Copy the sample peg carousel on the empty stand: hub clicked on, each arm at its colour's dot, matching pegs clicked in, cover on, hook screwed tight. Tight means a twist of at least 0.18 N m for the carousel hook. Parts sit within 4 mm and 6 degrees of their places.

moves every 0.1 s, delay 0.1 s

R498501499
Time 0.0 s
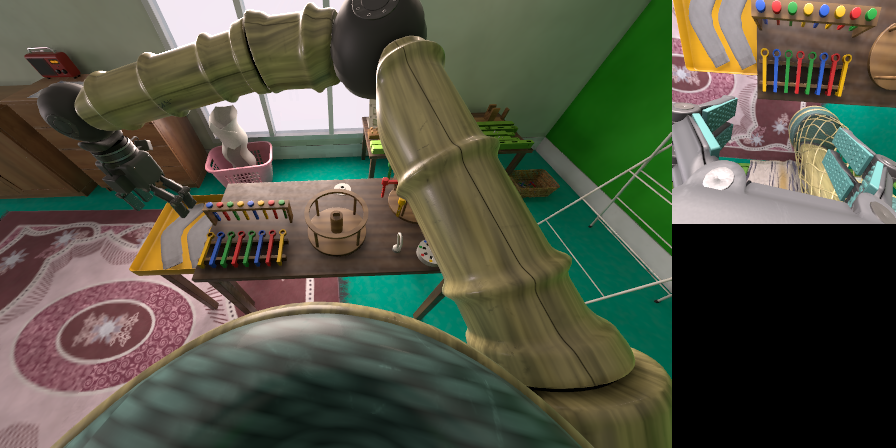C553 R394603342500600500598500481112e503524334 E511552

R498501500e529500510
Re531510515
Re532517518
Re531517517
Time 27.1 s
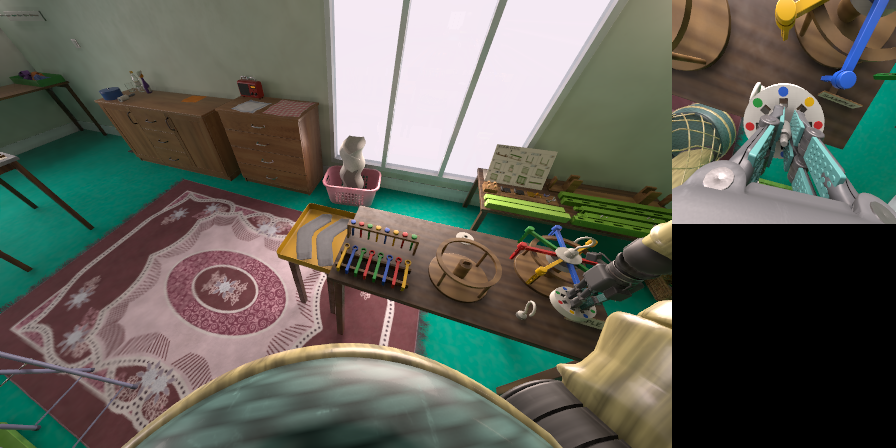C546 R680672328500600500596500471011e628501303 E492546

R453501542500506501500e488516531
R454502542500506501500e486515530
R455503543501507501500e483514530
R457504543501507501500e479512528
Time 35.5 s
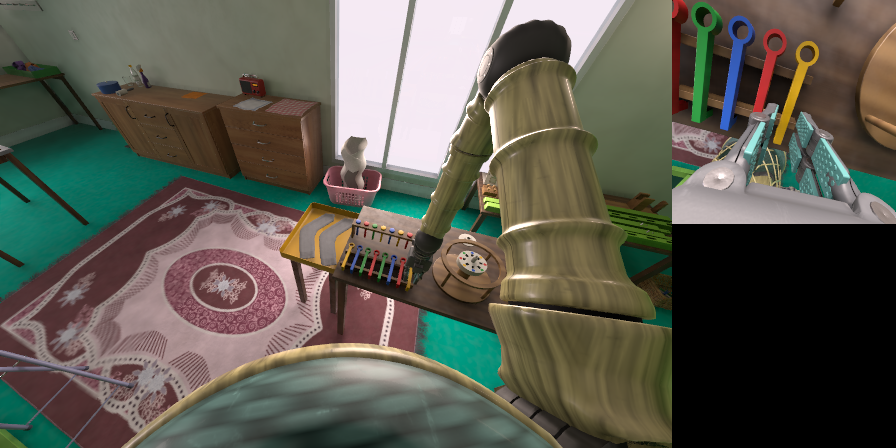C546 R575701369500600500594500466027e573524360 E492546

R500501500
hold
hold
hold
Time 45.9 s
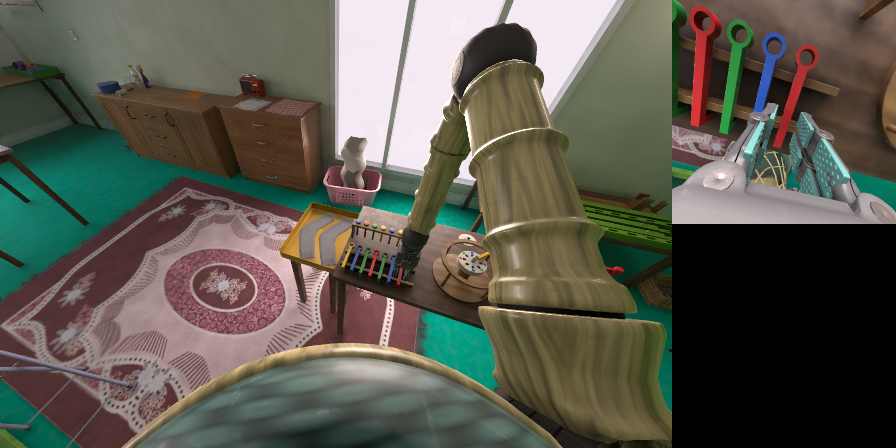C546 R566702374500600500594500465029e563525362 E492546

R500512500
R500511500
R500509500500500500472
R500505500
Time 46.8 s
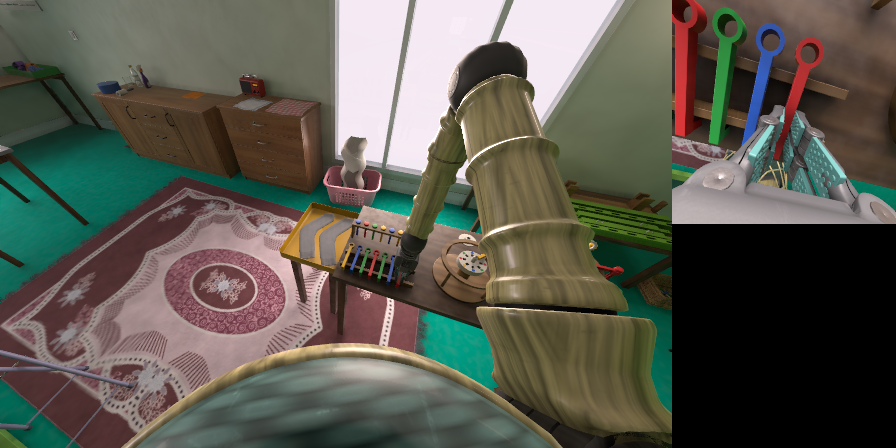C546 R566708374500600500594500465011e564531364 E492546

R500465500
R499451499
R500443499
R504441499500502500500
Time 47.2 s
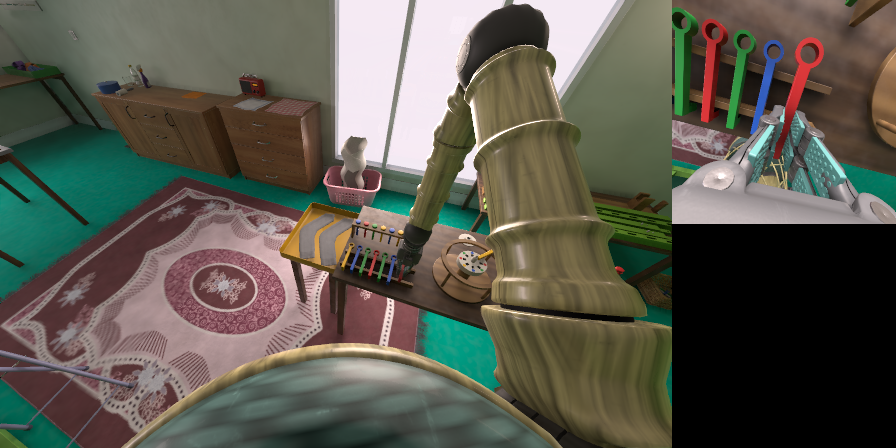C546 R566693374500600501594501465011e561517358 E492546

R516445499499509500500e483450467
R530453499499516500500
R544469499499524500500
R555485498500530500500
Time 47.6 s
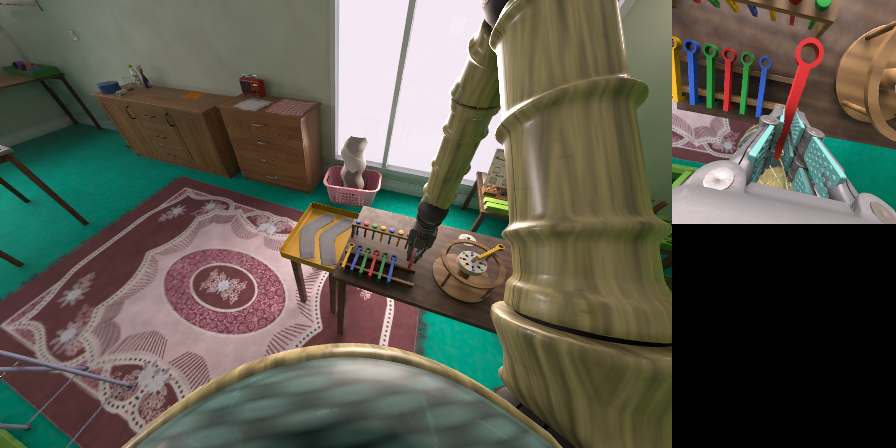C546 R573669374499600501588501453011e558497345 E492546

R561496498500532500500
R563500499500533500500
R561501499500533499500
R561501498500533499500
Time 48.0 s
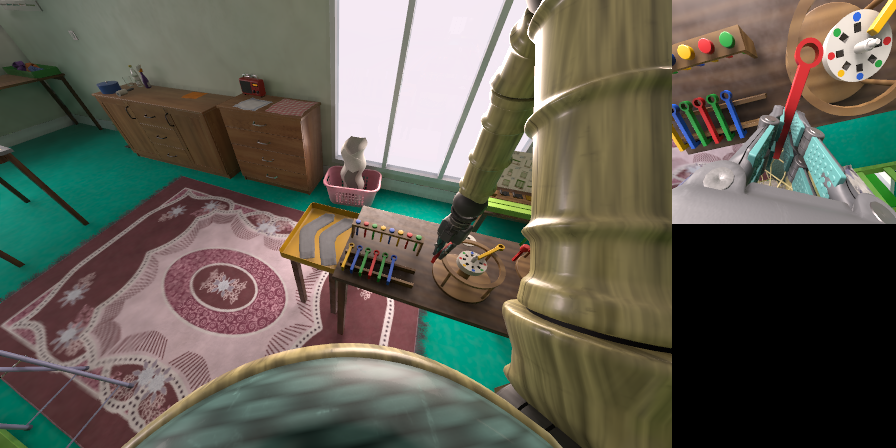C546 R598665373499600500558501418011e568496343 E492546

R561501497500533499500
R562501497500533500500e511514509
R562501498500533500500e510517510
R559503498500532499500e512519511
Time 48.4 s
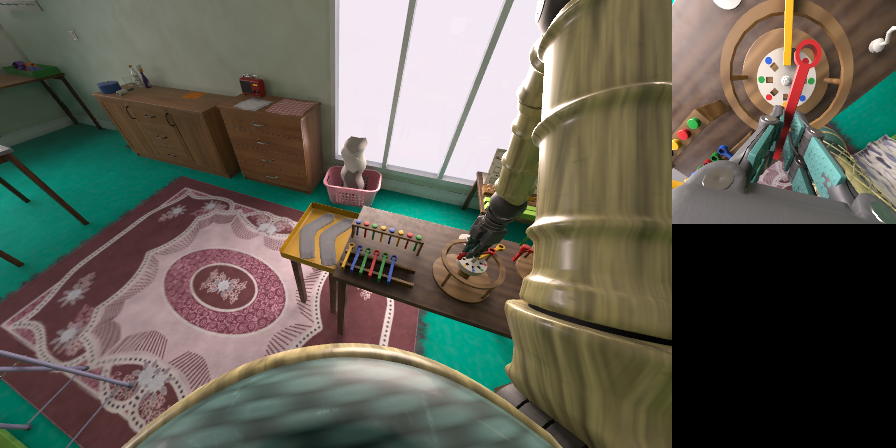C546 R622665372499600500517500401011e576502346 E492546

R551512498500528499500e515524512
R540521499500522499500e519527512
R523525500500513499500e515522509
R507522500e510513505
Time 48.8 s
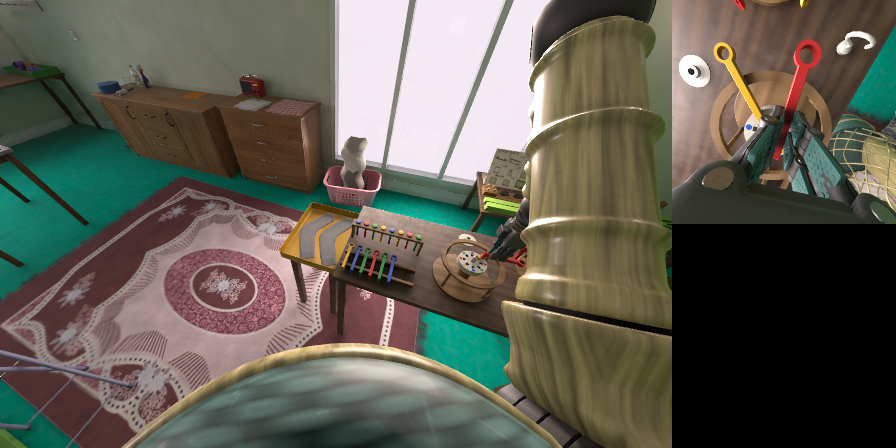C546 R648670372499600499469499405011e583513352 E492546

R499513499e505506502
R497505499501499500500e503500499
R498502499e500499499
R500503500e499499500
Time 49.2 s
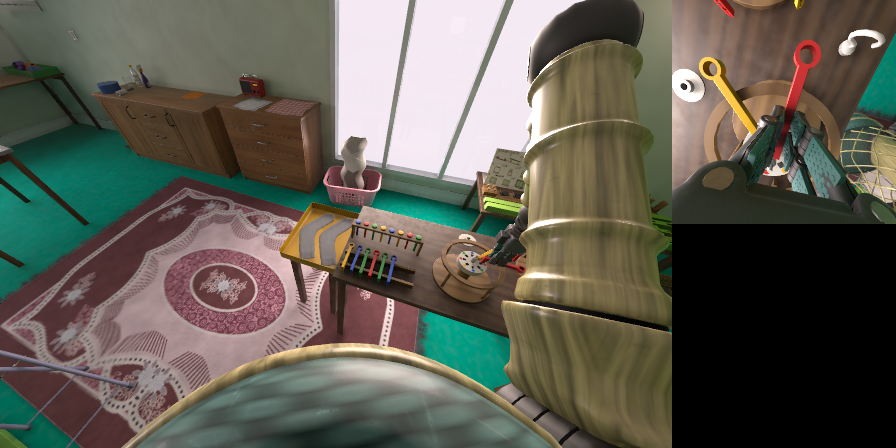C546 R650676372500600500466500406011e587518353 E492546

R499502501
hold
hold
hold
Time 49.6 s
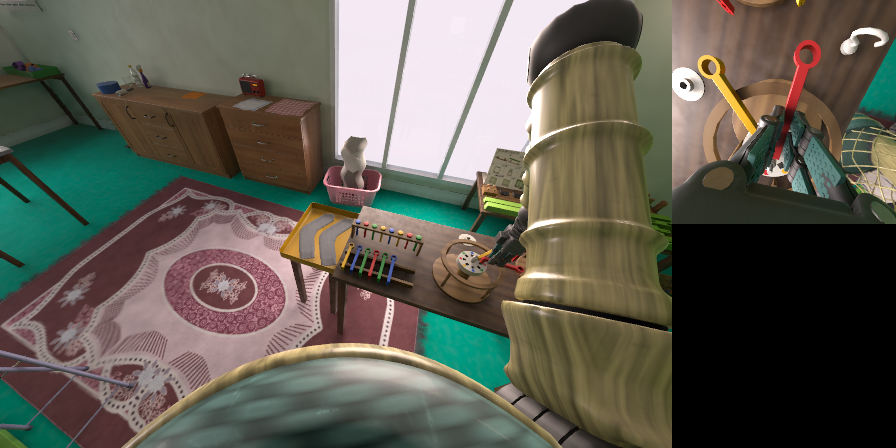C546 R649677372500600500466500406011e587518354 E492546

R499499500499500497500
R499498501498500495500
R498496501498500494500
R498496500498500495500
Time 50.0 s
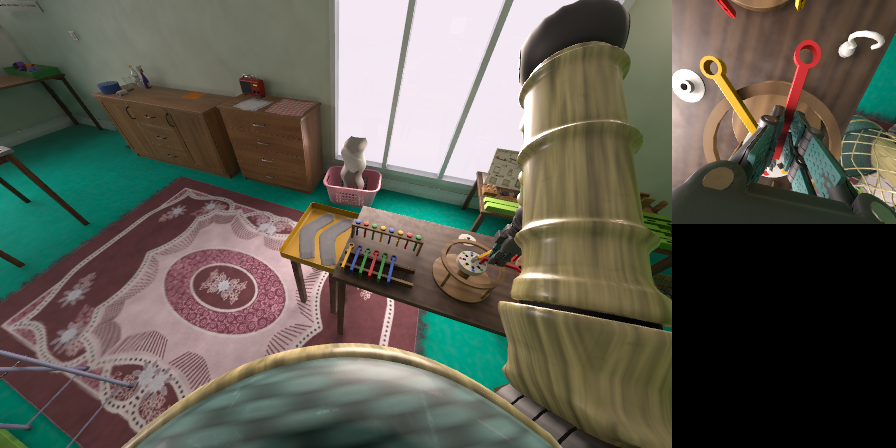C546 R649676372503600499466500406011e583519355 E492546

R499498499499500497500
R499501500
R499503501
R499504500
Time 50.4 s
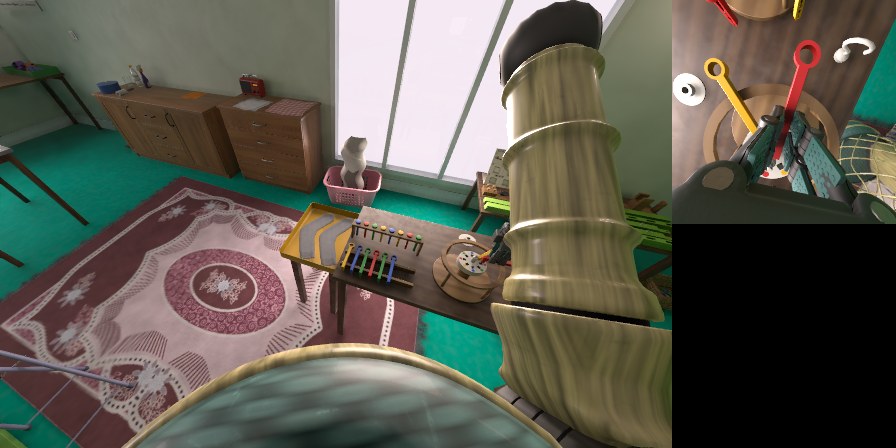C546 R649675372508600497466500406011e578519357 E492546

R499503500
R500502499
hold
hold
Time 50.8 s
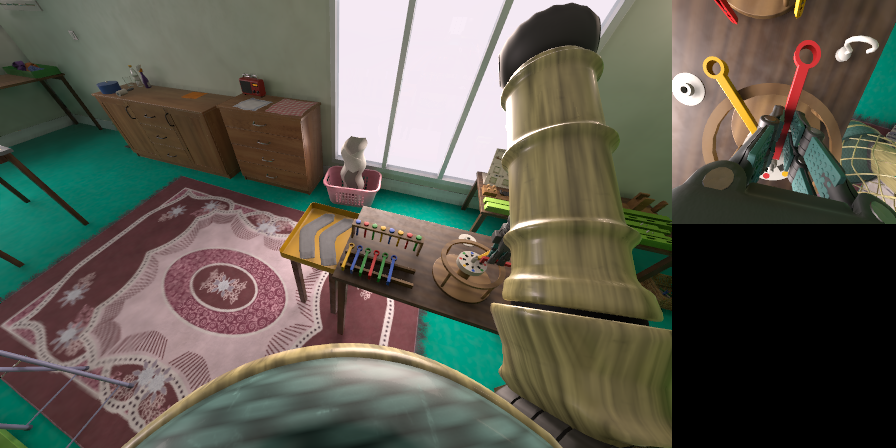C546 R649676372508600497466500406011e578520357 E492546

R499501500
hold
R500500499
R500500499
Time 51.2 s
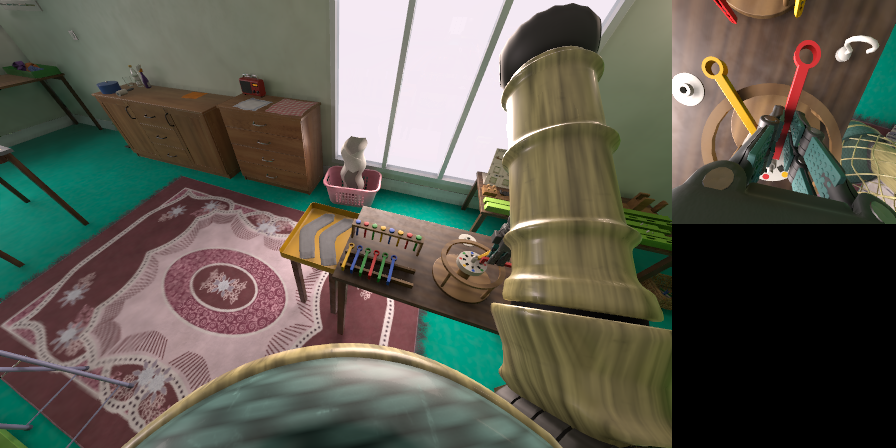C546 R649677372508600497466500406011e578520357 E492546

R500502500
R500504500
R500506499
R499508500500500499500
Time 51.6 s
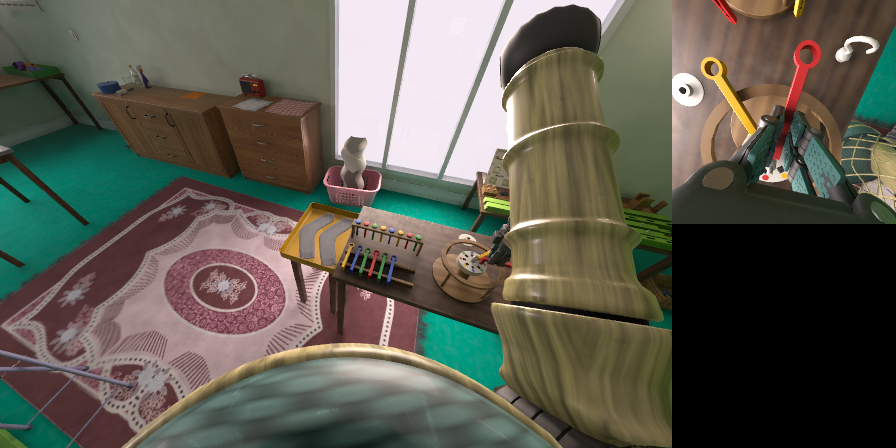C546 R649677372508600497466500406011e579520357 E492546

R499509500
R499511500
R500511500
R500510500
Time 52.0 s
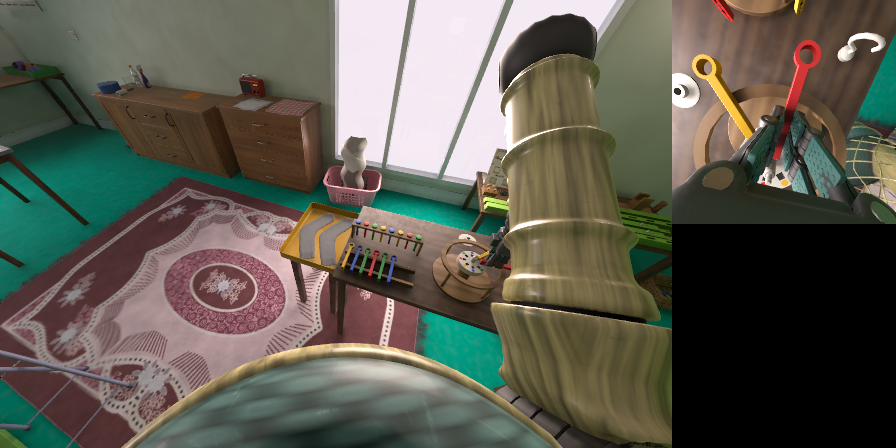C546 R649681372509600497466500406011e580523358 E492546

R499506500
hold
hold
R499503500500500500513
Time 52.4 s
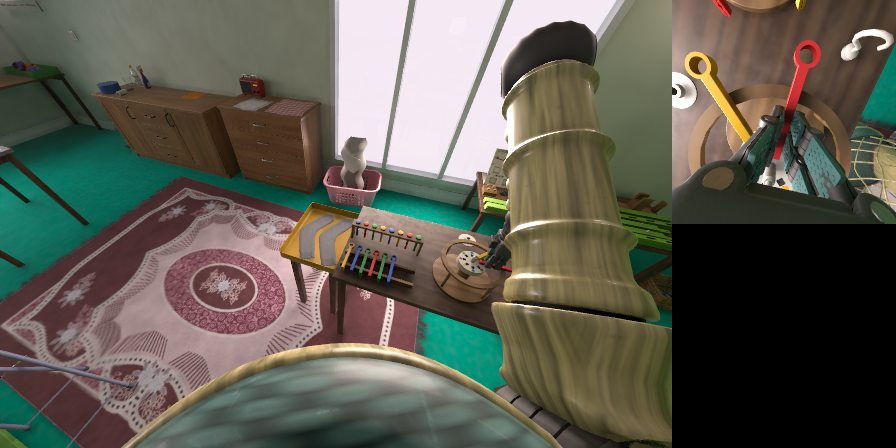C546 R649683372509600497466500406011e581524359 E492546

hold
hold
hold
R499499499
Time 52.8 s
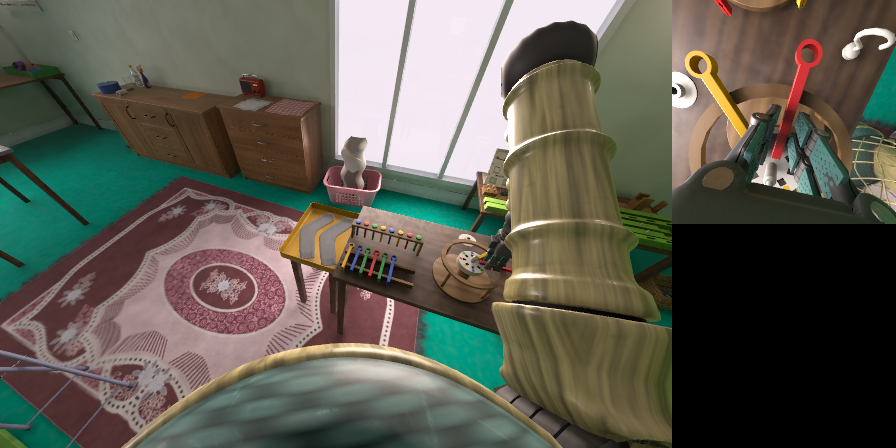C546 R649683372508600497466500406024e582524358 E492546

R500495498
R499487499500500501500
R498480500502500505500
R496481501503500506476
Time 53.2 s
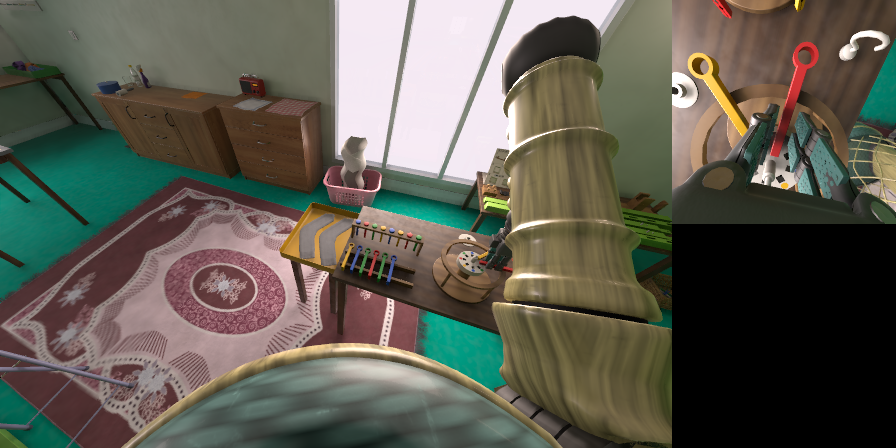C546 R649681372508600497466500406025e581522357 E492546

R493489501502500505500
R493496502500500503500
R495499502
R499503500
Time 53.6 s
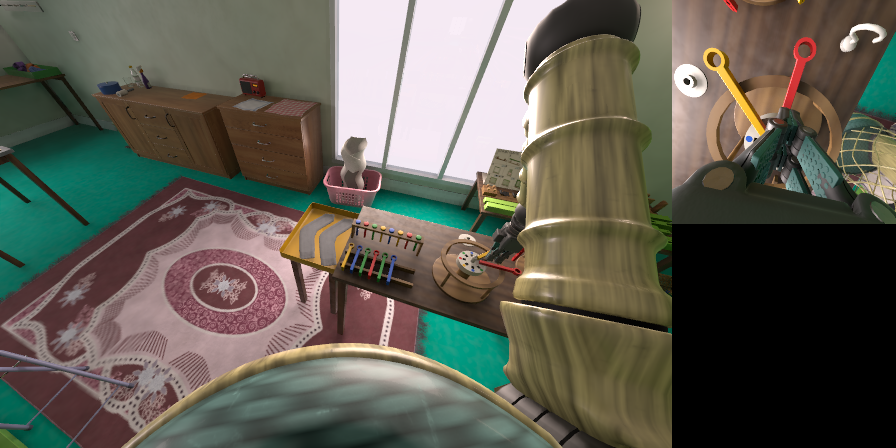C546 R646675373500600500466500406000e584516354 E492546

R501507499
R500510499
R499511500
R498510501e501504502
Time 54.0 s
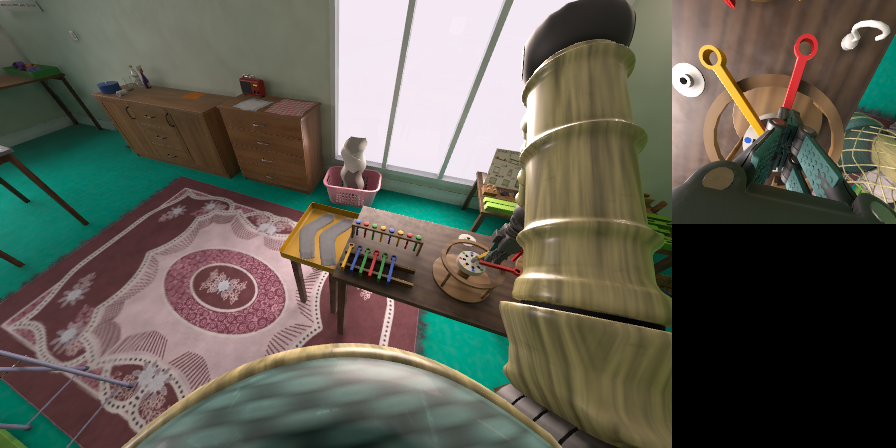C546 R646677373500600500466500406000e585518354 E492546

R499509501e501503501
R500508500e502503501
R500507499e502502500
R499505499e501501500
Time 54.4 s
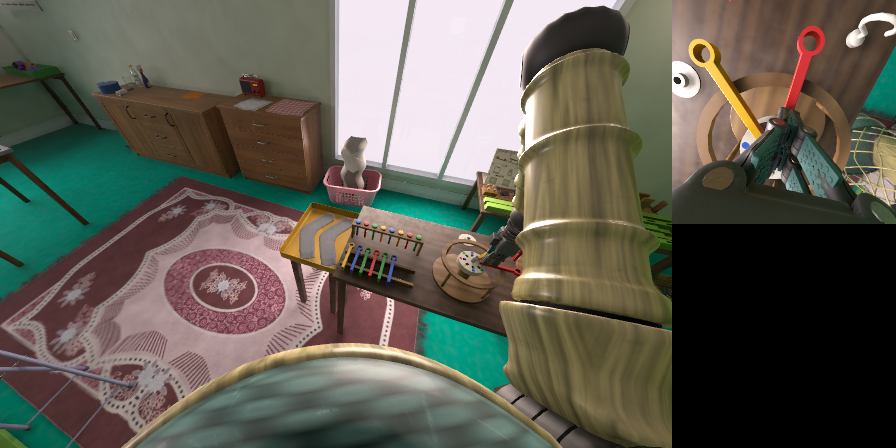C546 R646681373500600500466500406000e586521355 E492546

Re499501500
R499506500500500500500
hold
hold
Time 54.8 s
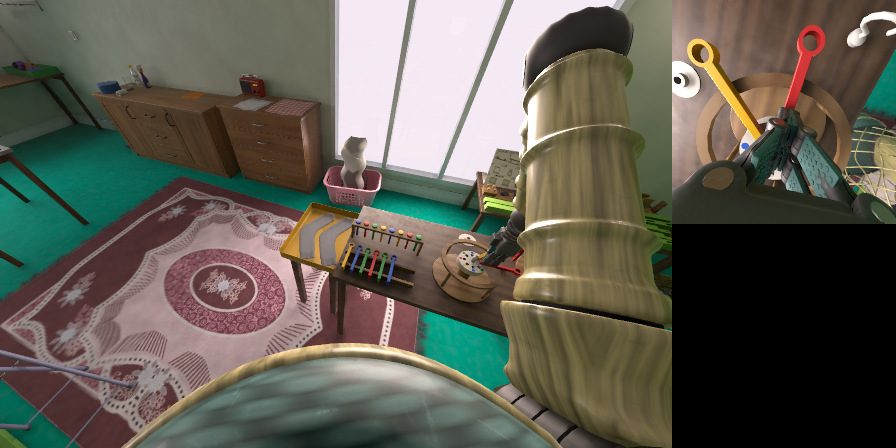C546 R647681373500600500466500406000e588520355 E492546

R499498499
R498489499
R494475500500497500500
R484468500500492500528
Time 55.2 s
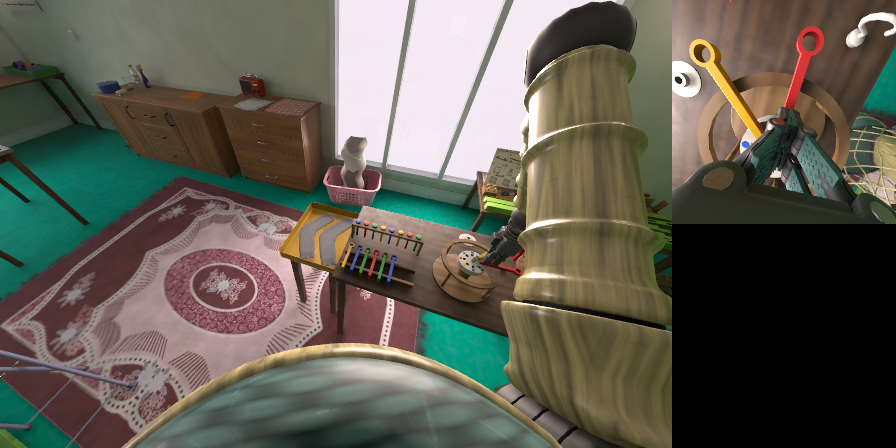C546 R646679373500600500466500406000e586518354 E492546

R465478500500483499500e474473491
R448493502499474499500
R440501504499470500500
R439502504499469500500
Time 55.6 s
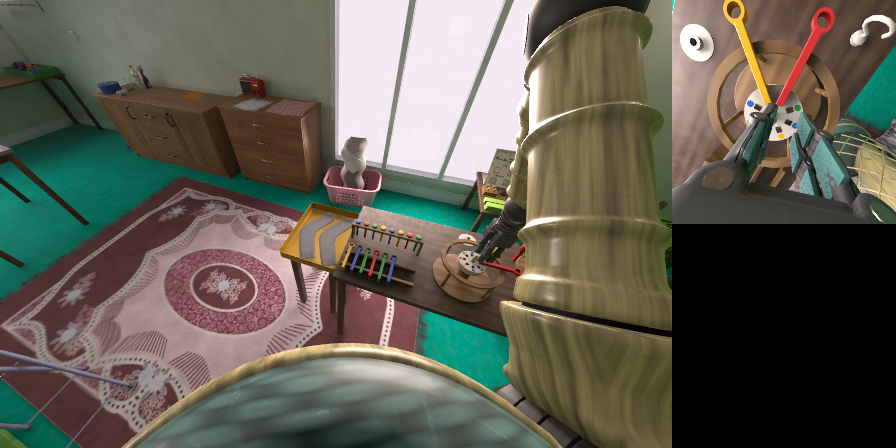C546 R632670374501600500490500401028e577508351 E492546

R439501502500469500500
R438500502500470500500
R437501503499470500500
R437501504499469500500
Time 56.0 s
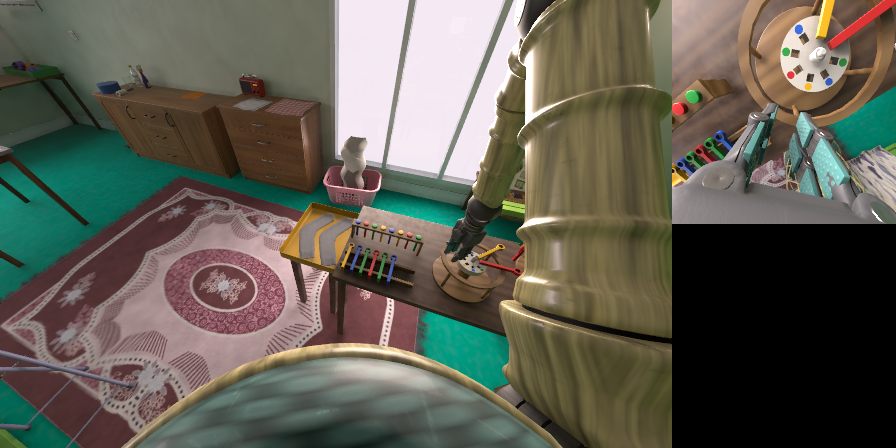C546 R606670375501600500536500407028e569502348 E492546

R438501504500469501500
R439502503500469501500
R440506502500470501500
R442513503500472500500
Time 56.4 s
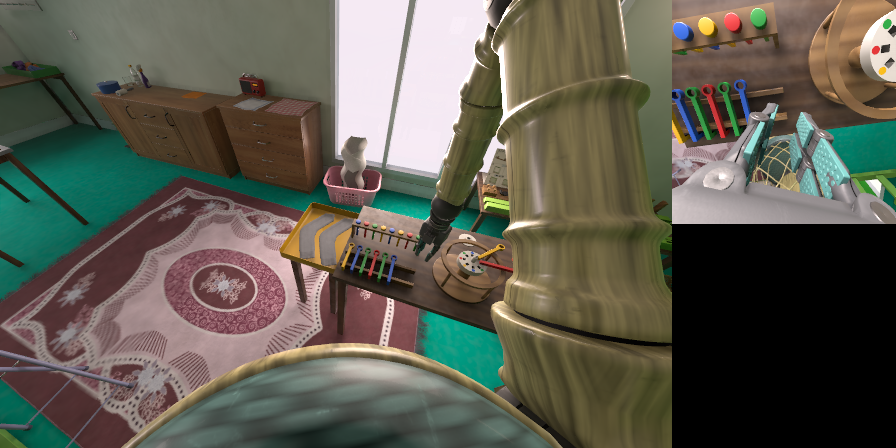C546 R579670376501600500575500433028e556499346 E492546

R452529503500477500500
R466545502500483501500
R483555501500491501500
R495555501500497501500
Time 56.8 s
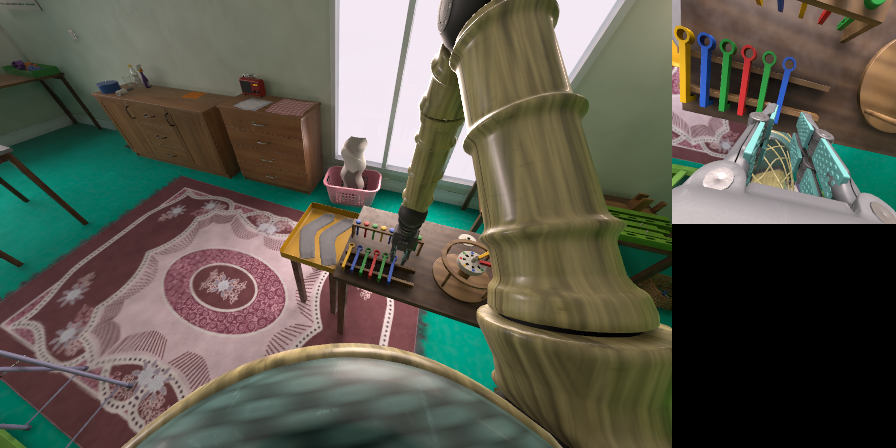C546 R559682377501600500593499464028e548508353 E492546

R500542500
R501526499
R501513499
R501507500
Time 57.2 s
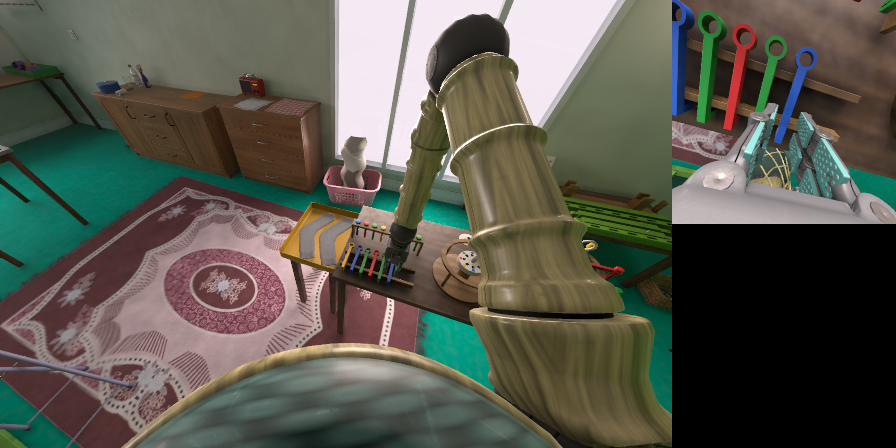C546 R556700377500600500594500466028e551523361 E492546

hold
R501502500
hold
hold
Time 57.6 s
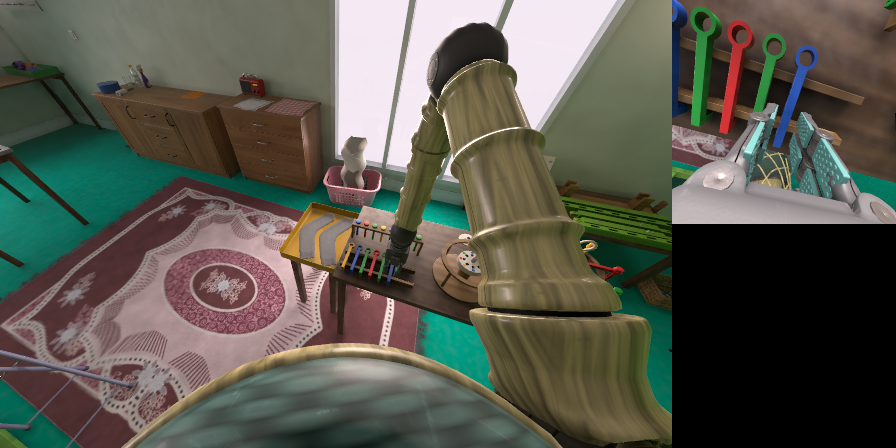C546 R557701377500600500594500466028e552525362 E492546

R500504500500501500500
R500509500
R501512500500501500500
R500512499
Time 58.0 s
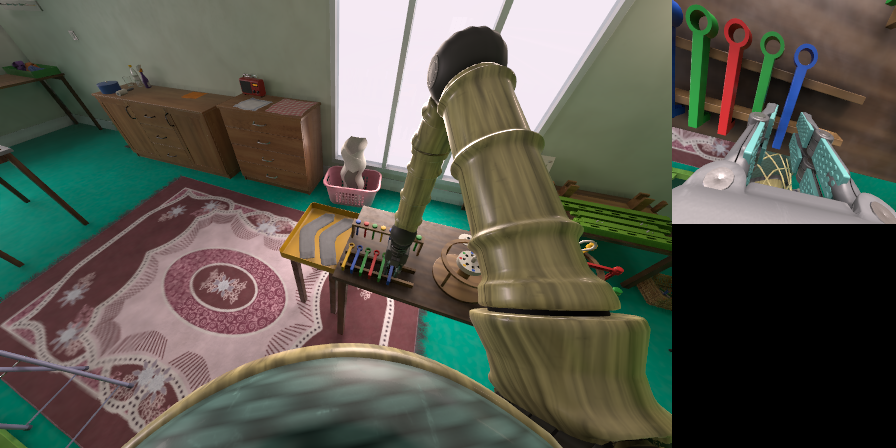C546 R557703377500600500594500465028e553527363 E492546

R499510499
R499508500500500500472
R500505500
hold
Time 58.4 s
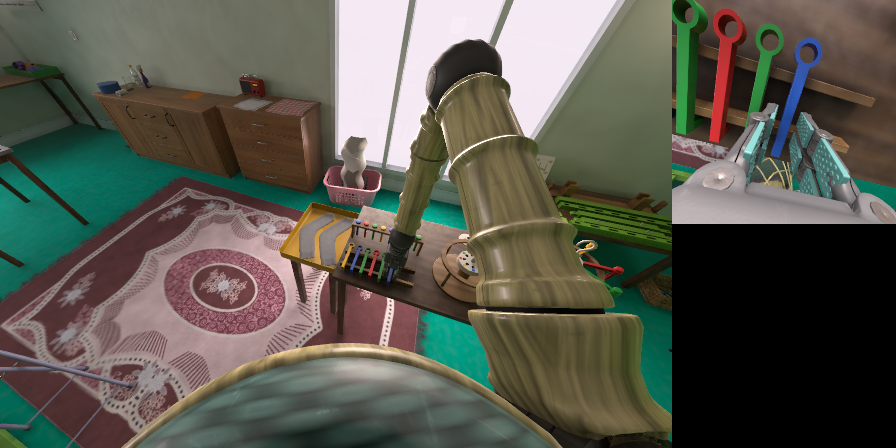C546 R557707377500600500594500465027e554531364 E492546

R500501500
R499500500
R499493500
R500482500
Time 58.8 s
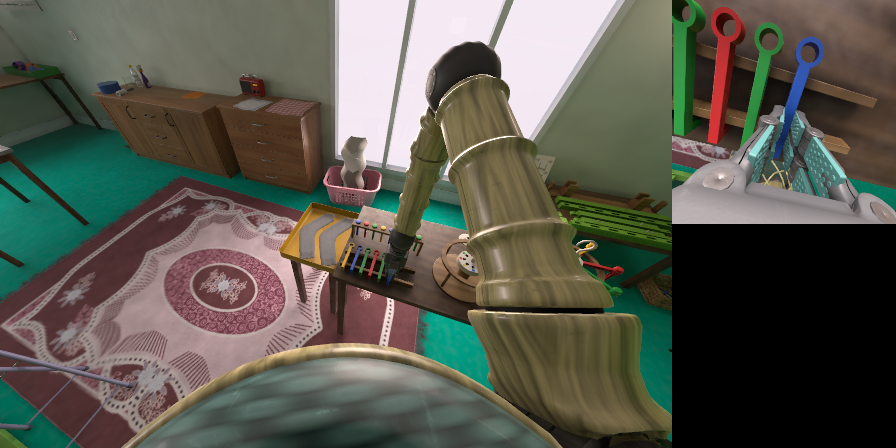C546 R557707377500600500594500465011e554531364 E492546

R500465499
R500450499
R501442500
R504441500e479446467
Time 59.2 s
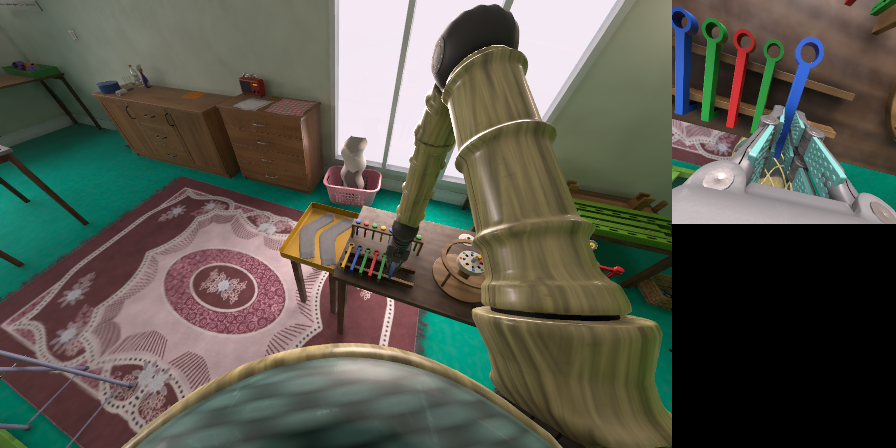C546 R557693377500600500594500465011e551517358 E492546

R515446502
R529453506
R545469509
R557486511
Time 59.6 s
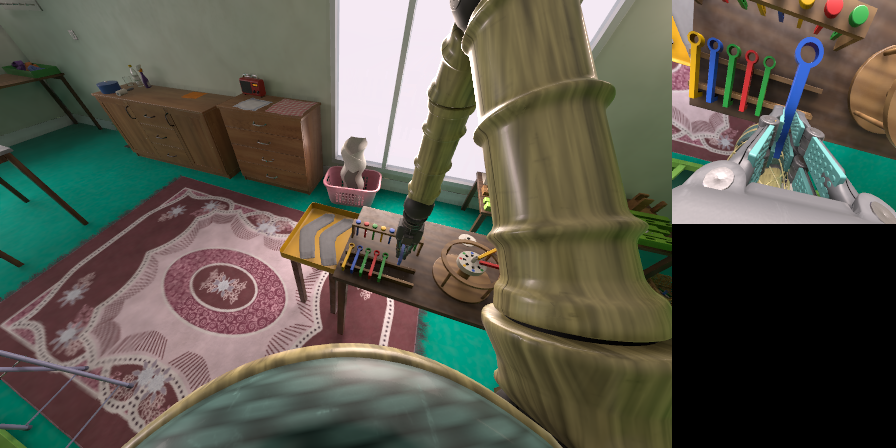C546 R564669379500600500594500465011e549498346 E492546

R561497512
R561500512
R560500511
R560500511
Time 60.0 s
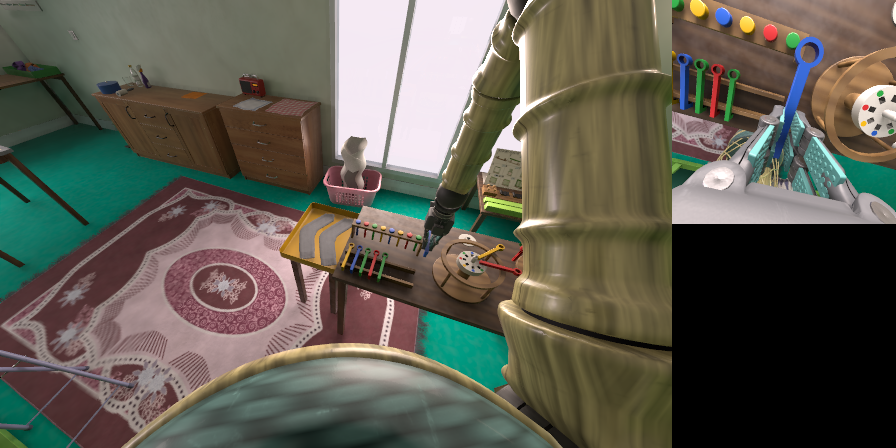C546 R589665383499600500594501465011e565497344 E492546

R561500511
R561501511
R560501511e529510499
R558502511e528512500
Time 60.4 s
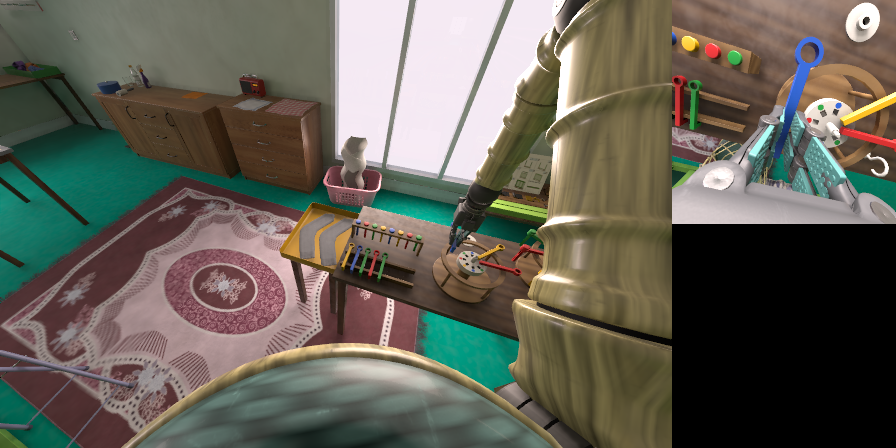C546 R615665388499600500594501465011e582501344 E492546

R551511509500499499500
R541521507
R523525505501500499500
R507522502
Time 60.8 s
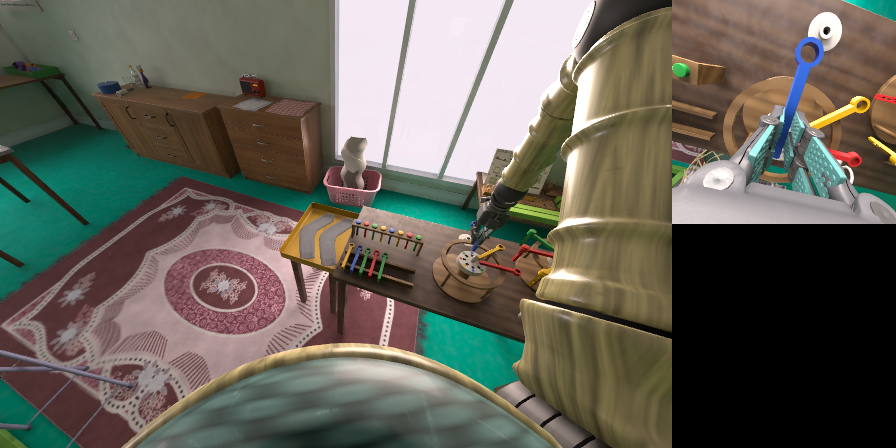C546 R636668392499600499594500466011e596510346 E492546

R498513500
R497505499
R498502499
R499502500
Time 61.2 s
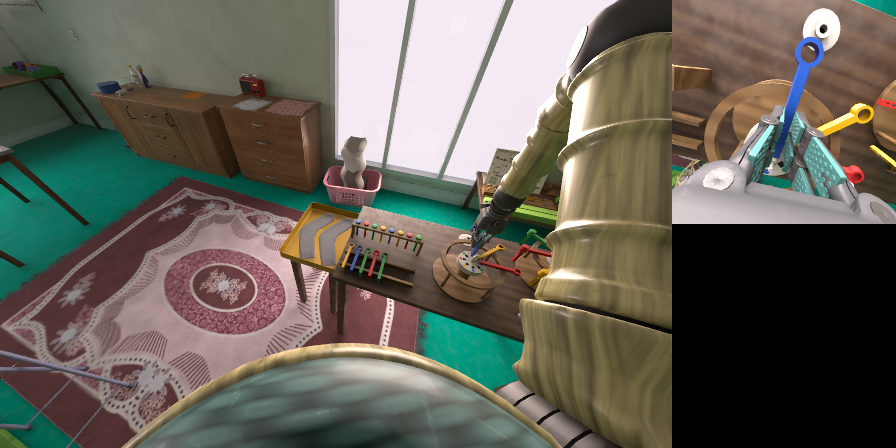C546 R640676393500600500594500465011e598515348 E492546

hold
R499501500
hold
hold
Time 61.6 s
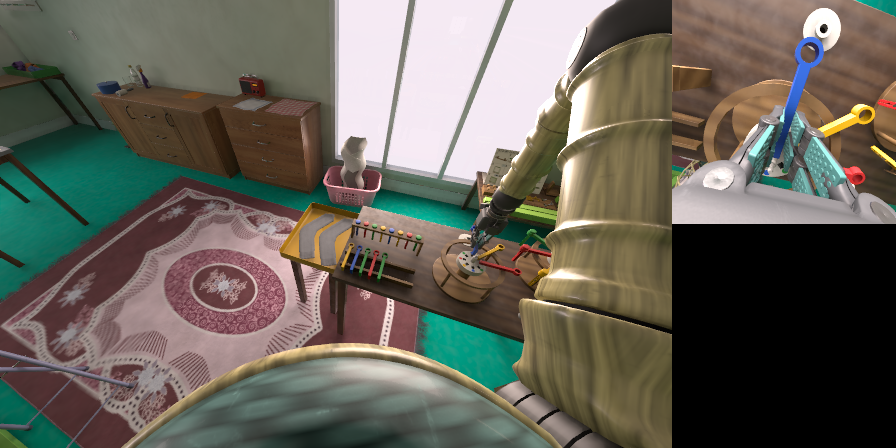C546 R639677393500600500594500465011e598516348 E492546

R499503499
R499507499
R499509499
R499510500
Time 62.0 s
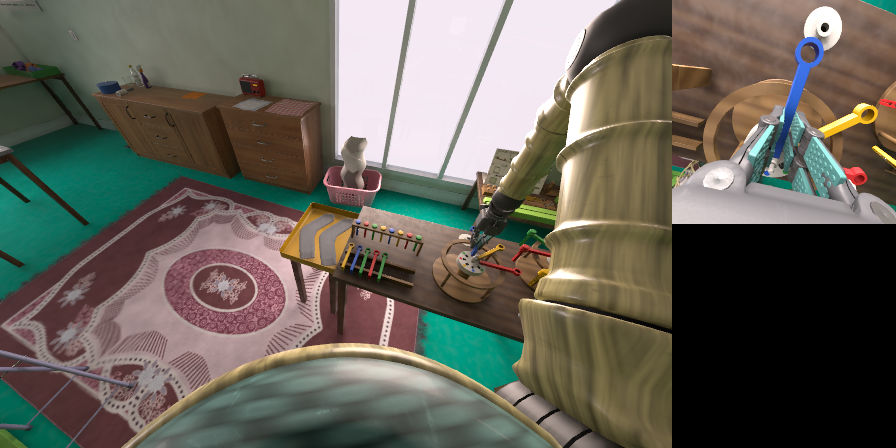C546 R639678393500600500594500465011e599516348 E492546

R499511500
R498513500
R499511500
R499509500
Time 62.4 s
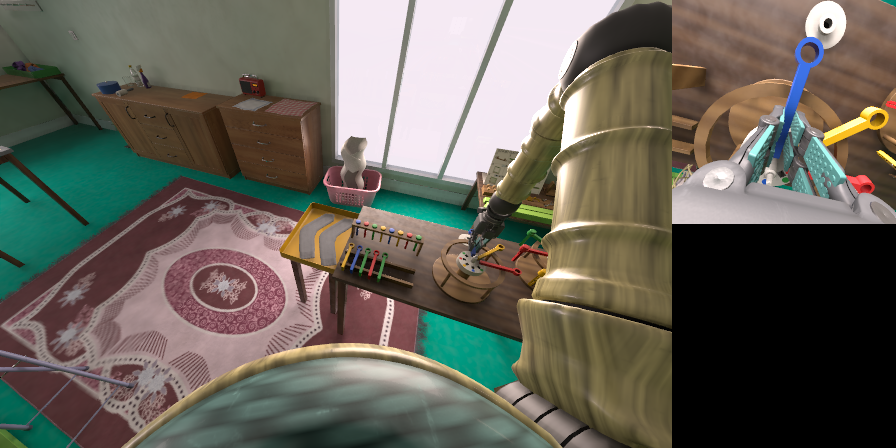C546 R639683393500600500594500466011e599520350 E492546

hold
hold
R499505500500500500513
hold
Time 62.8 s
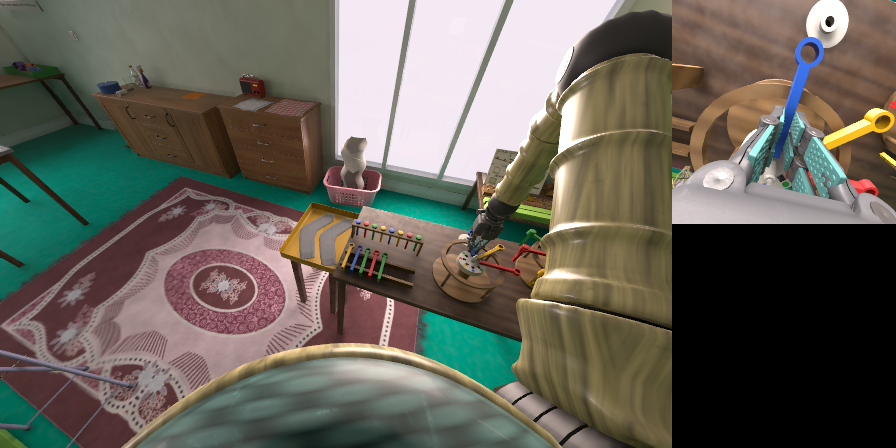C546 R640684393500600500594500466011e600521351 E492546

hold
hold
R500499499
R500492499
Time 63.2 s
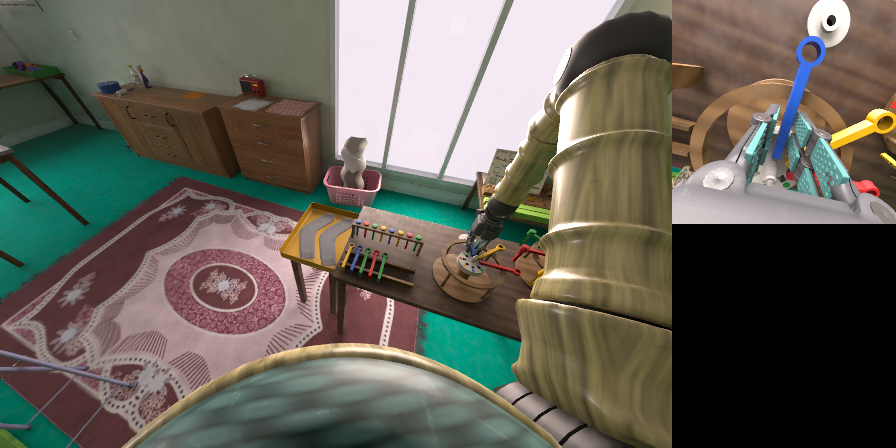C546 R639684393500600499594499466024e600522351 E492546

R499479500
R496466499
R482467496500500500504
R462481495
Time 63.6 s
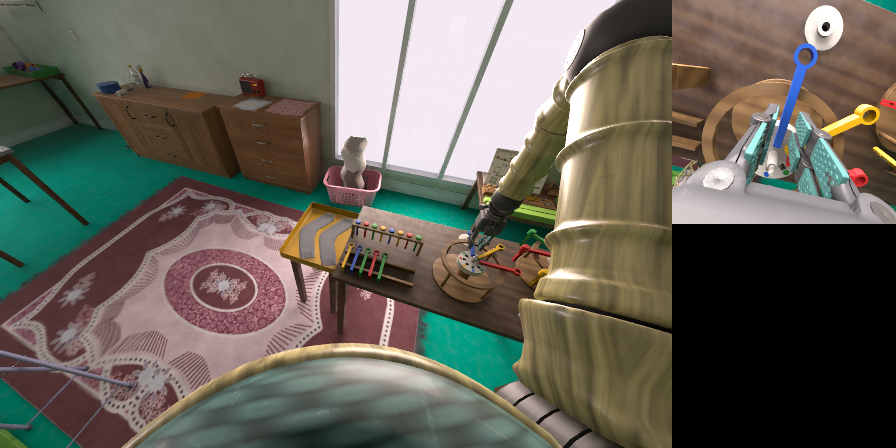C546 R639676392500600500594500466025e597514347 E492546

R448494494500500500500
R443500493
R442501492
R442501492e460489502
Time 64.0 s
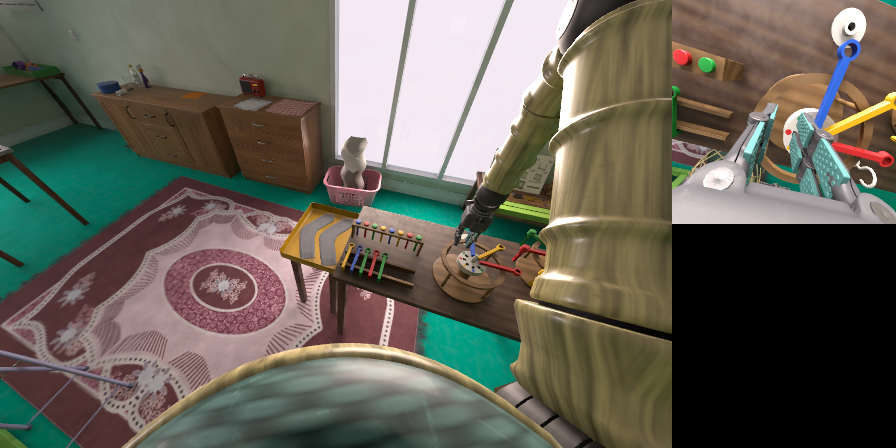C546 R622670390500600500594500466029e585506347 E492546

R442501492e459490501
R442501493
R442501493
R443501492
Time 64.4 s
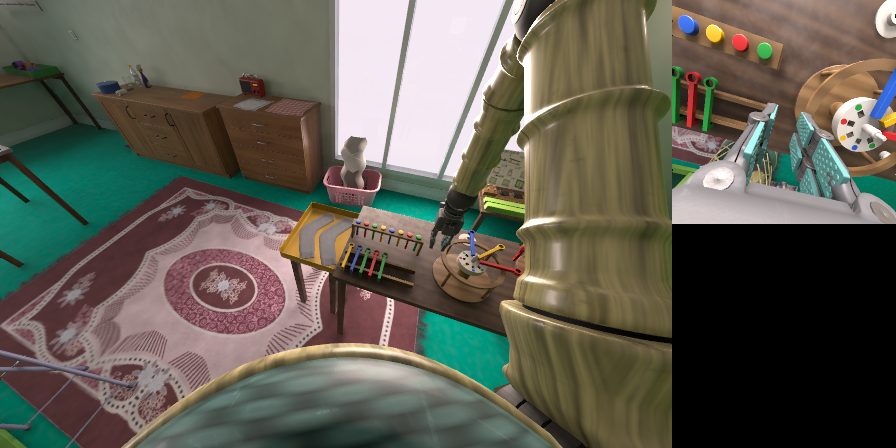C546 R594670387501600500594500466029e568502348 E492546

R443501492
R443501493
R443505493
R445513493
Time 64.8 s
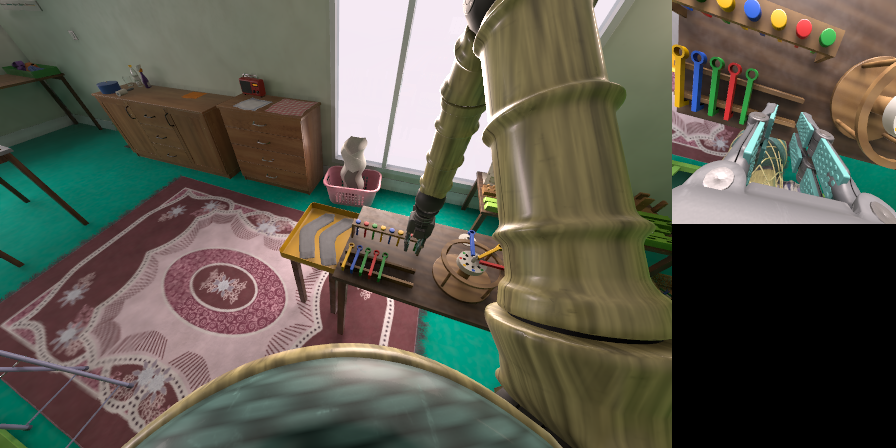C546 R569670383501600500594499466029e550500347 E492546

R454526493
R468541495
R482550498500499501500
R493553500
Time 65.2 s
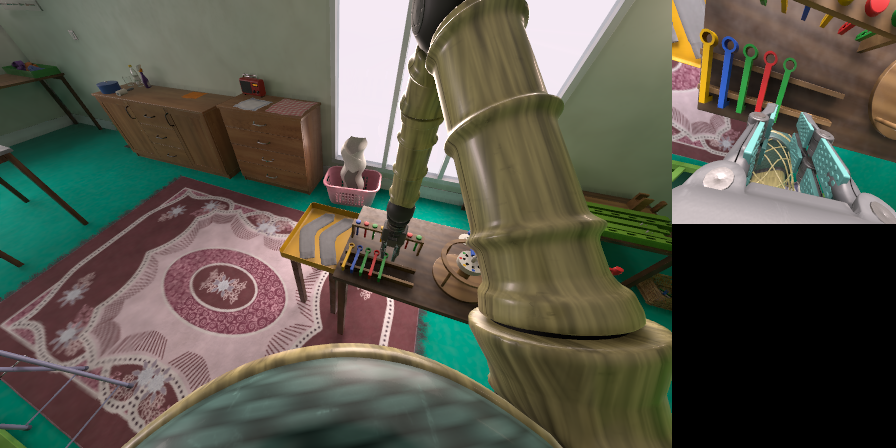C546 R550681381501600500594499466029e538508352 E492546

R499544501
R501530499
R500517499
R500509499
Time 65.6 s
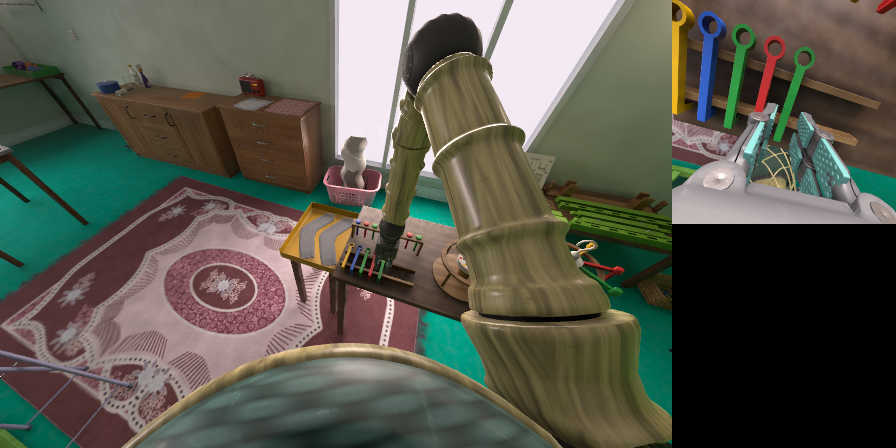C546 R548699380500600500594499466029e541523360 E492546

R500504501
R501502500
hold
hold
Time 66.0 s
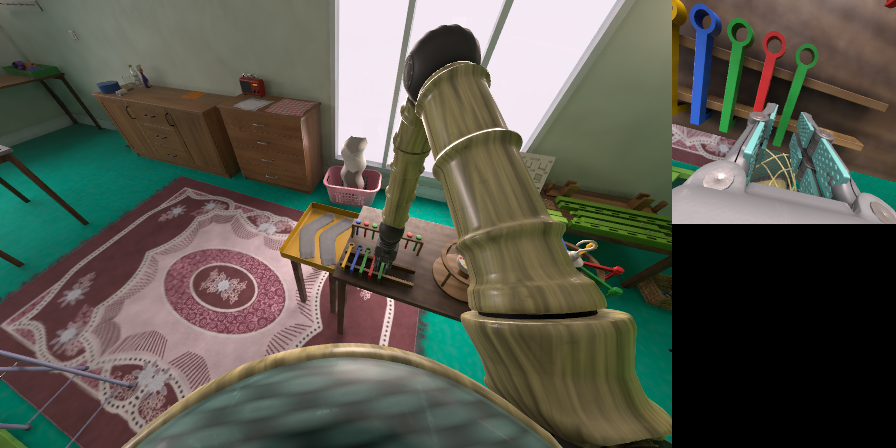C546 R548701380500600500594500466029e542526362 E492546

hold
R500505501500501500500
R500509501
R500512501500501500500
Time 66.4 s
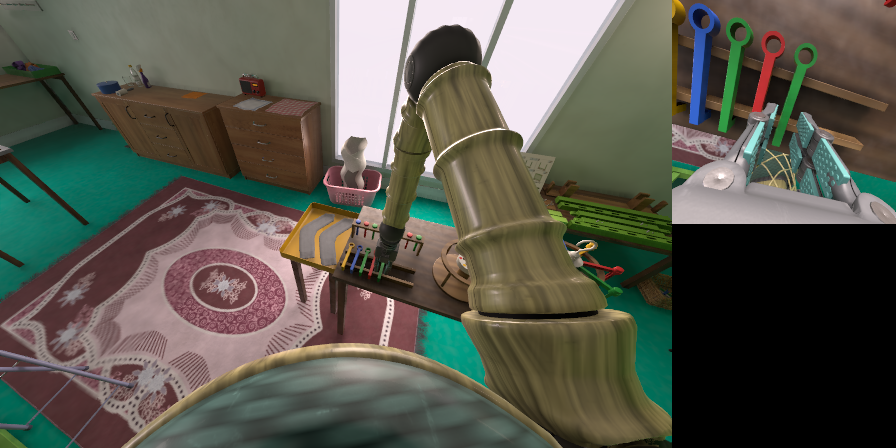C546 R548702381500600500594500466029e543526362 E492546

R500512500
R500511500500501500500
R500508500500501500472
R500505500
